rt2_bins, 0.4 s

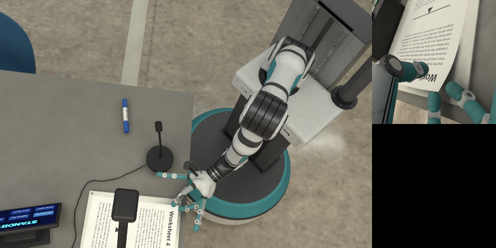R 533 72 42, 88 -7 -47, -45 17 -87, 32, tips 0 -25 146, 113 -37 129, 14 19 146, -14 19 147, -113 -37 129. Camera 902 262 1444, -38 -25 -89, -75 65 13

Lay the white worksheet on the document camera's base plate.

0 81 135 147 119 127 106 177 128 125 128 128 128 128 130 130 128 126 130 128 128 128 128
